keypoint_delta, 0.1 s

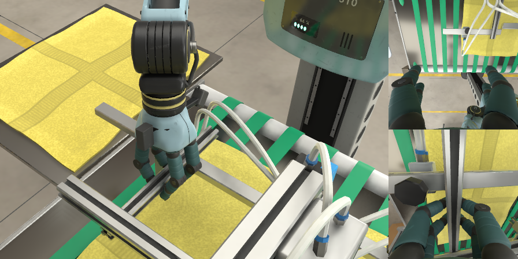R -24 571 460, 4 98 -20, 79 -15 -59, 0, tips 18 -5 129, 19 5 131, -19 7 133, -19 -8 132. L 390 332 378, 0 100 0, -80 0 60, 112, tips 19 66 131, 19 -66 131, -19 -66 131, -19 66 131. Camera 699, 2 70 71, 100 -3 0

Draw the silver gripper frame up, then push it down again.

R500497502496499498496499498t500515492i500475485m500473484r500526485 L501499502501500501501500501
